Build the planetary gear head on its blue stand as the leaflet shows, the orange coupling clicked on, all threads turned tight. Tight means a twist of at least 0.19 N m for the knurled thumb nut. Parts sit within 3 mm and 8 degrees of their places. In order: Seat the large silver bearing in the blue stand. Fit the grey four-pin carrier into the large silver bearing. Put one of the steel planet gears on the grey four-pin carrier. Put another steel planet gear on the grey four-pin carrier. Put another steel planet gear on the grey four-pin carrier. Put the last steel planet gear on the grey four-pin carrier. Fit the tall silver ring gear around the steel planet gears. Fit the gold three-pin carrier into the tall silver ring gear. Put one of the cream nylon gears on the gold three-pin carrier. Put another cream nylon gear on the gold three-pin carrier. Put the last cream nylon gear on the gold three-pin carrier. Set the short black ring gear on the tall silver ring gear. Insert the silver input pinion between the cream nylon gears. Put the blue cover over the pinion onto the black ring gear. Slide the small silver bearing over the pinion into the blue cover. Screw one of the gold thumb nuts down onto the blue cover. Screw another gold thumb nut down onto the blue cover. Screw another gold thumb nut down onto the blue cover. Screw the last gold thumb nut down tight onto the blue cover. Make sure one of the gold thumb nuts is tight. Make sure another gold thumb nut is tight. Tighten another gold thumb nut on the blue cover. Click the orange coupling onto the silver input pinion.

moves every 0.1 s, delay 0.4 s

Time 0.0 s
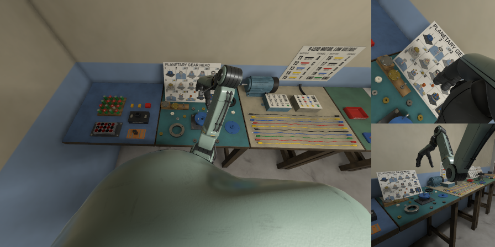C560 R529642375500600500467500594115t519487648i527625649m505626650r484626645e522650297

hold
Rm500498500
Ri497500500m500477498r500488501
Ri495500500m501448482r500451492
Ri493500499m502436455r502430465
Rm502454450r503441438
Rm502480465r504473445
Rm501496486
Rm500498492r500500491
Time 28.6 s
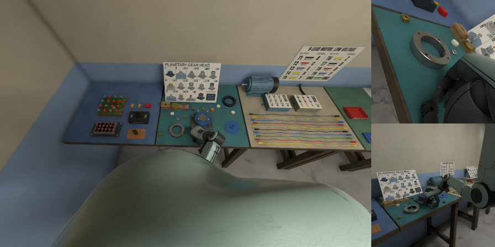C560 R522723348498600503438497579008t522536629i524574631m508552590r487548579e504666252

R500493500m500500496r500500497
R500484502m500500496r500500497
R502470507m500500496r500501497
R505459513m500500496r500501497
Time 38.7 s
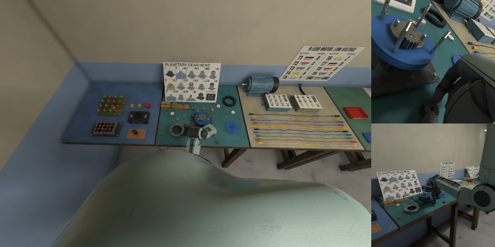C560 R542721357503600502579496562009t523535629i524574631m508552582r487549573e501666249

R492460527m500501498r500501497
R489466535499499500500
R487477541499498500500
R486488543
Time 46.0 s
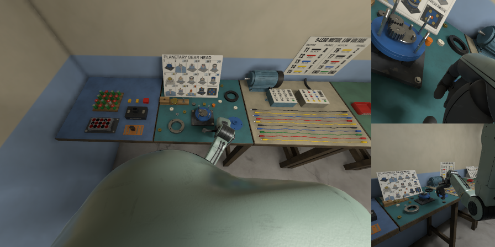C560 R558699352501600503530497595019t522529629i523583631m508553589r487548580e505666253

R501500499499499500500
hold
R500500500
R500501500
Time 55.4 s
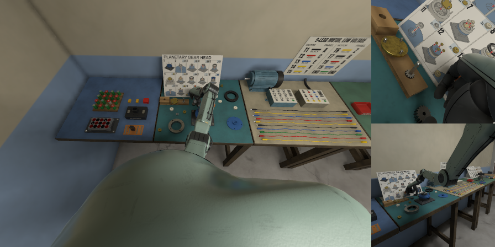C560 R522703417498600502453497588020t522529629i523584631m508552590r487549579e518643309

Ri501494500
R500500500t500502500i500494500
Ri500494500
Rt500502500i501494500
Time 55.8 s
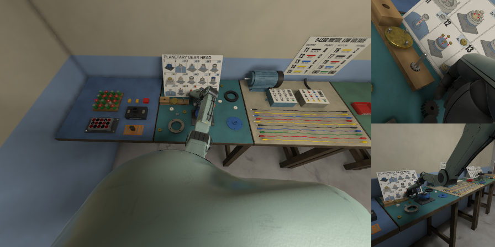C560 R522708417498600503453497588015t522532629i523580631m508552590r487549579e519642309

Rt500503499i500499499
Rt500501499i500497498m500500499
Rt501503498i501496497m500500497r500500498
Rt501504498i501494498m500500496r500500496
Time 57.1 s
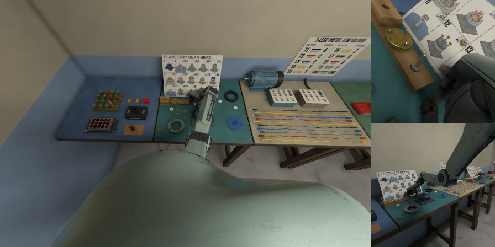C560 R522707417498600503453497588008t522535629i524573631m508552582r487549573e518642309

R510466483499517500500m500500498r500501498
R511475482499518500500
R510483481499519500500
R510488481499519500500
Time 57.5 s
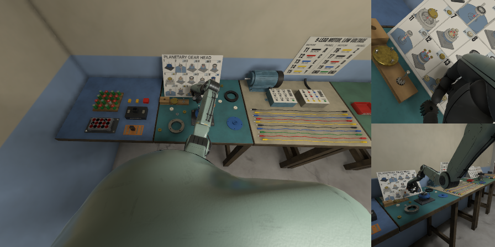C560 R524690415499600504462496593009t523535629i524573632m508554579r487550570e517646305

R510492482499519500500
R510495482499518500500
R511497482500518499500
R511499482500519499500
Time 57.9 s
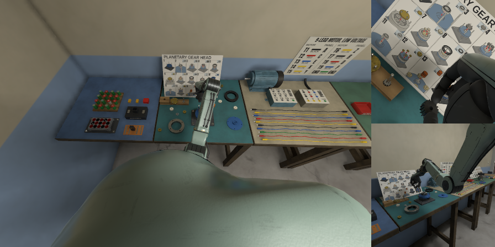C560 R528678407499600504489496599008t523535629i525573632m508554577r487551568e515651297

R510502481499519500500
R510504481499519500500
R510505482499519500500
R510507482499519499500
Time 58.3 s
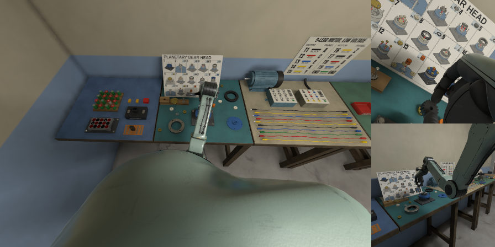C560 R533675397501600504521496598008t523535629i525573632m508554577r487551568e511656289

R510510483500518499500
R510512483500517500500
R508512487499513500500
R504511492499508499500
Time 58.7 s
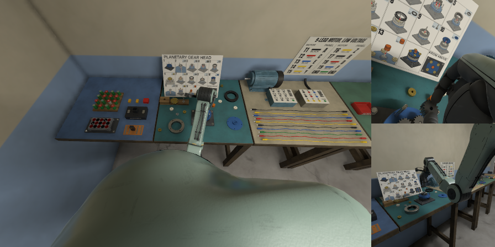C560 R538677389501600503548497588008t523535629i525573632m508554577r487551568e509659283

R502507496500504499500
hold
hold
hold
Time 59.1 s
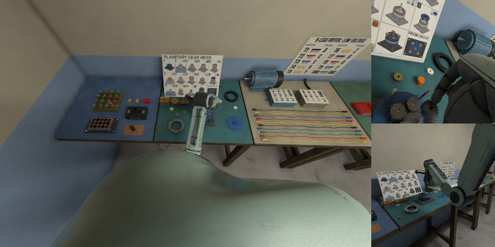C560 R542682383502600503567497575008t523535629i525573632m508554577r487551568e507661278

R499504499501500501500
R499508499503500502500
R500509499
R500508499
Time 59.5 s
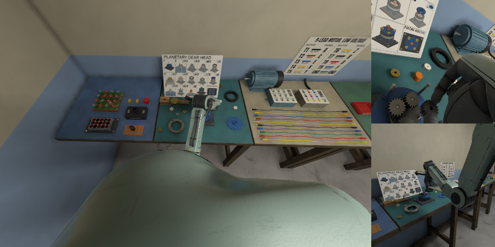C560 R542683382503600503568496573008t523535629i525573632m508554577r487551568e507661278

R500507500
R500506500
R500504500
R500504500
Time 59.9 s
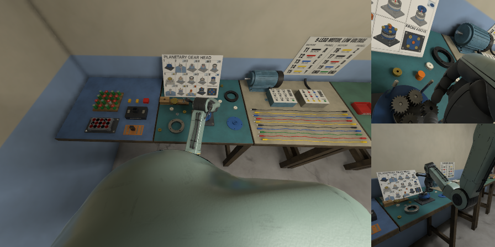C560 R542686382501600506568495573008t523535629i525573632m508554577r487551568e507662275

hold
hold
hold
R500504500t500505498i500494497
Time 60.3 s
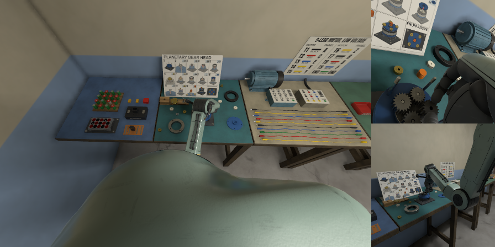C560 R542689382501600506568495573008t523535629i525573632m508554577r487551568e507662274

R500507499t501500500i500499500
Rt500499500i500501500
R500501500
Rt500498500i500502500
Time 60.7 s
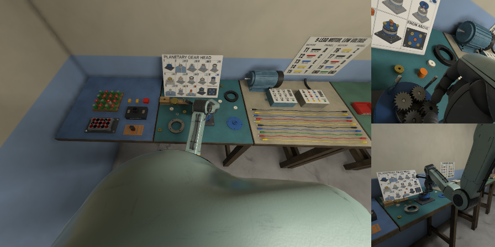C560 R542689382501600506568495573008t522536629i525573632m508554577r487551568e507662274

Rt500498500i500502500
Rt500496500i500505500
R500500500t500497500i500504500
R500494500
R500486500
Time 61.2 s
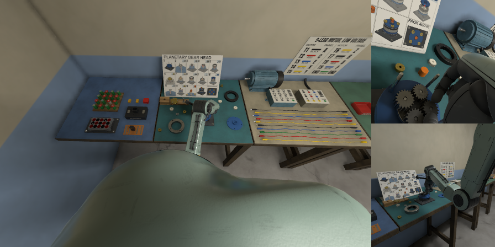C560 R542691382501600505568495573011t523534629i524574632m508554576r487551568e507662274

R500474500t500501500i499502500m500499504r500499503
R500468500t500502500i499501499m500500507r500499506
R500472500m500500507r500497508
R500480500m500500507r500499507
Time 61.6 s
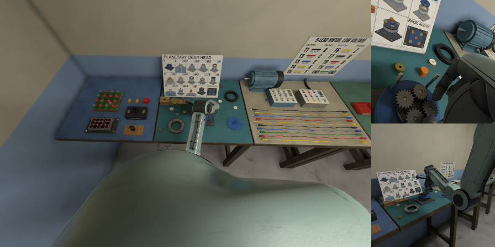C560 R542689382501600506568495573016t523531629i524579632m508554576r487551568e507662275

R500490500m500499506r500499505
Rr500500503
hold
Rm500500501
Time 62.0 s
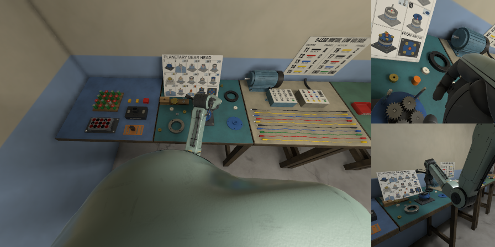C560 R542677382501600506568495573015t523532629i524580631m508553584r487549575e508661279

hold
Rt500497504i499505506m500500505
Rt500485515i500519517m499502524
Rt501469519i503534518m498526549
Rt498463513i506536510m500565552
Rt497470503i507524501m501562533
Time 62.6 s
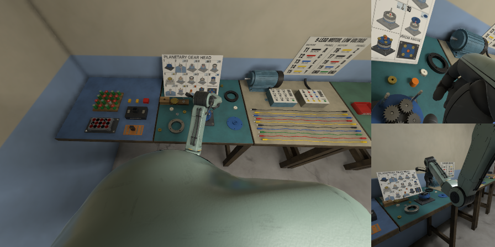C560 R542676382501600506568495573014t523533629i523580631m508552589r487548579e508660279

Ri505510499m502546510
Ri503503499m501519500
Ri501501500
hold
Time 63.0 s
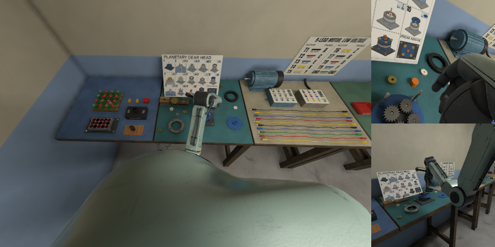C560 R542676382501600506568495573090t522497649i527620650m506595647r487548579e508660279

hold
R496494499
R491489498
R477490494499498500500
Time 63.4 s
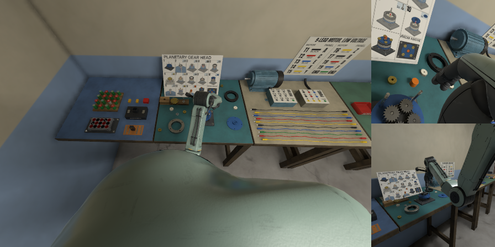C560 R542676382501600506568495573115t520487647i531623650m508625650r487548579e508660279

R463495490499496500500
R455502487498496500500
R452508485498496500500
R451513485498496500500
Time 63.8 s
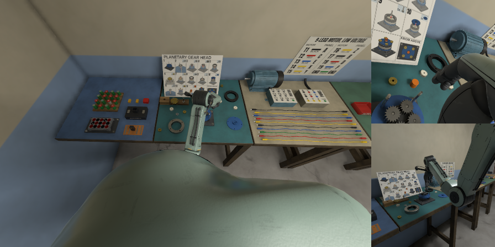C560 R540673381501600506568495573115t520487647i531625649m508625650r487548579e507660280

R452517486498495501500
R453520487498495501500
R455523488498496501500
R459527488498496501500
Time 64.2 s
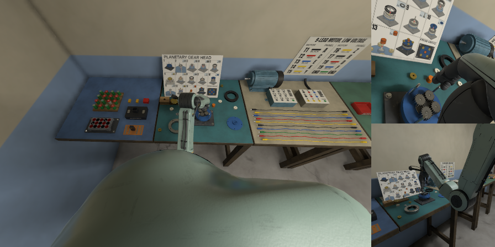C560 R519674375501600504563496577115t520487647i531625649m508625649r487548579e500663272

R465529490498497501500
R477525493499498501500
R489518497
R497510499
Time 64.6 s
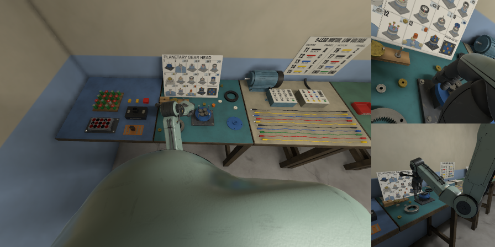C560 R498684370501600501558498581115t520487647i531625649m508625649r487548579e497664264

hold
R500500500
hold
hold
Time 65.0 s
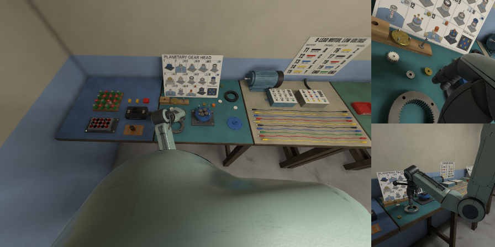C560 R490693367501600500556500583115t520487647i531625649m508625649r487548579e497665261

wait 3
R500505500
R500512500
R500519500
R500522500500499500500t500507501i500498500m500497500
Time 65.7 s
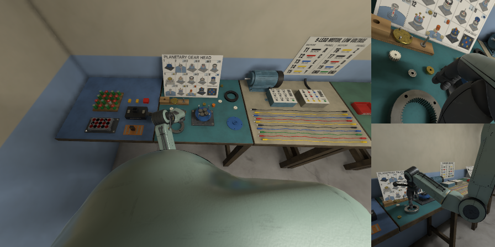C560 R490694367500600500556500583115t520487647i531625649m508625649r487548579e497665261

R500519500t500510502i500495501m500494501
R500513499t499509501i500494500m500494500
R500507499t499502500i500494500m500495500
Ri500498500m500495500
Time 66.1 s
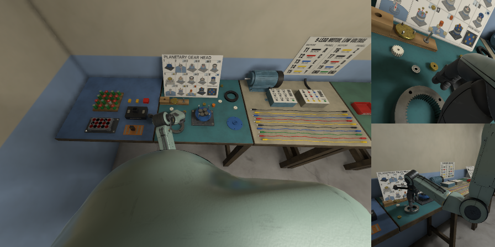C560 R490700367500600500556500583115t520487647i531625649m508625649r487548579e497665260

Rt500509501i500496501m500497500
Rt501525502i499489502m500490500r500500497
R500500500t502540501i499482503m500483500r500500496
Rt502543500i499480503m500481500
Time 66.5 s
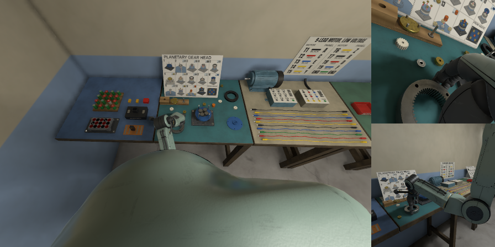C560 R490705367500600500555500583106t519493648i531619650m508618650r487548579e498665258

Rt502544498i499478502m500479499r500500497
Rr500500497
Rr500500497
Rr500501497
Rt503543498r500501497
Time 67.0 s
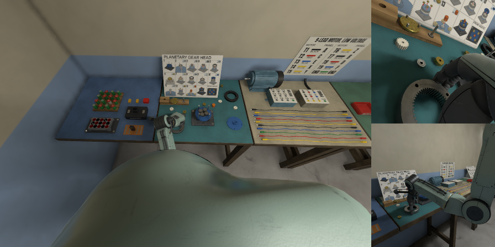C560 R490705367500600500555500583101t519497649i531618650m508617650r487548575e498665258

hold
Ri498478502r500501497
R500499501
R500498501
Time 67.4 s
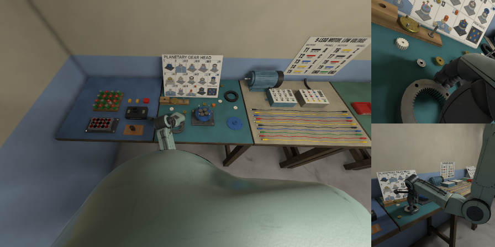C560 R490705367500600500555500583101t519497649i531618650m508617650r487549572e498665258

R500497501r499502499
R500494501
R501488501
R502480501
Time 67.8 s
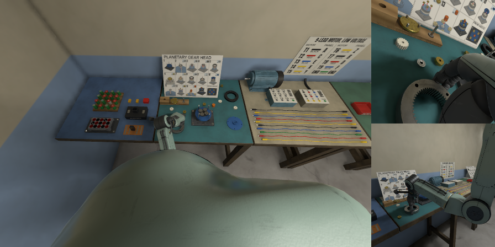C560 R490705367500600500555500583101t519497649i531618650m508617650r487550568e498665258

R506469502
R511457504500499500500
R518453507500498500500
R525455510500497500500
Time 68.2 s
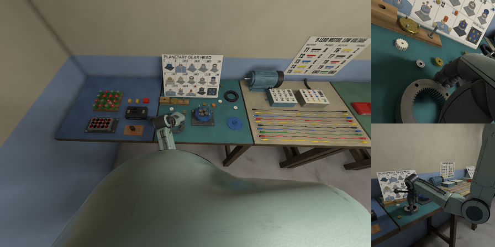C560 R490702367500600500555500583101t520498649i531618650m508617650r486552567e497665258

R532462512500497500500
R537466514500496500500
R540472516500496500500
R542477517500496499500
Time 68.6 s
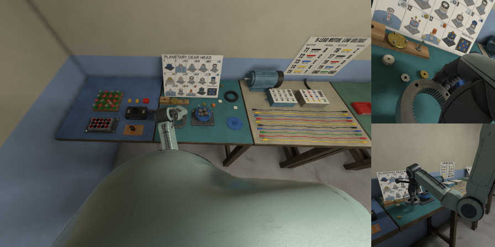C560 R495687369500600500554500584101t520498649i531618650m508617650r486552567e497664263

R543483517500496499500
R544488516501496500500
R541497515501496500500
R536504513501496499500
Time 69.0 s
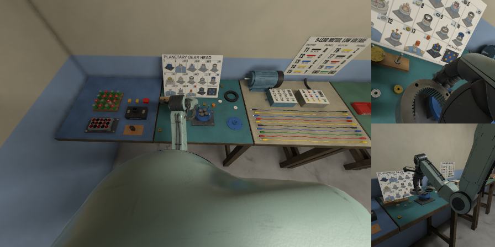C560 R512673376499600499548501588101t520497649i531618650m508617650r486552567e502661276

R522509508
R509510503
R501505500
R499499499
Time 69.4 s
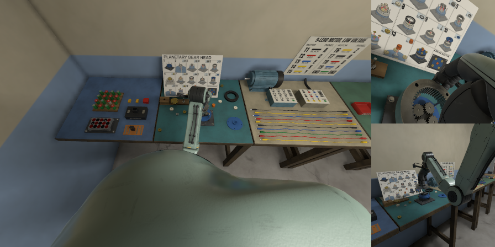C560 R531671383499600499542501591101t520497649i531618650m508617650r486552567e509659283

hold
Rt501542498
R500497500500499500500
hold
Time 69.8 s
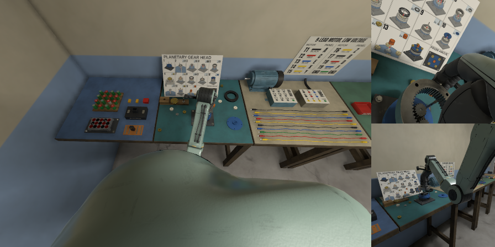C560 R536675385500600500541500591101t520497649i531618650m508617650r486552567e509659282

R500498499500499500500
R500499498500498500500
R500499498501497500500
R500499499
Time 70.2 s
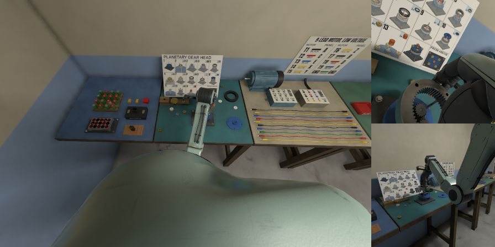C560 R536674385500600500540500592101t520497649i531618650m508617650r486552567e509659282

R501500500
R500501500
R500502499
R500503499
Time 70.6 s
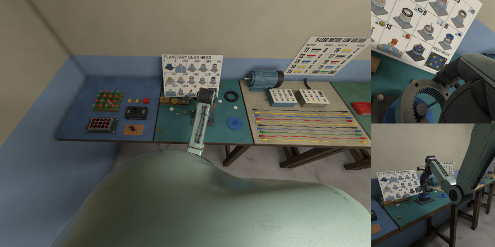C560 R536675384500600500537500593101t520497649i531618650m508617650r486552567e510659281

R500502499
R500500500500500500500
hold
Rt500542498m501479499
